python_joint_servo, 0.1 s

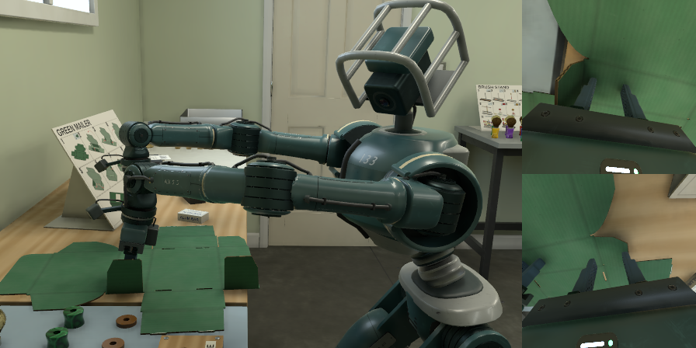R joints 95 16 -88 47 96 -93 30, 618 -141 62, 0 10 -100, 3 -99 -10, 46. L joints 99 11 -106 59 97 -76 48, 613 72 16, 18 0 -98, 1 -100 0, 45. Torso joints 271. Base. Camera 462 1113 481, -11 -97 -23, -99 11 2
right.servo_j([1.665, 0.285, -1.532, 0.821, 1.675, -1.627, 0.519])
right.gripper.move(0.046)
left.servo_j([1.736, 0.198, -1.846, 1.035, 1.699, -1.326, 0.837])
left.gripper.move(0.045)
torso.move(0.271)
base.move(0.000, 0.000, 0.000)

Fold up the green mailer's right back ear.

right.servo_j([1.619, 0.379, -1.463, 0.847, 1.730, -1.588, 0.454])
left.servo_j([1.726, 0.194, -1.849, 1.030, 1.700, -1.320, 0.835])
left.gripper.move(0.046)
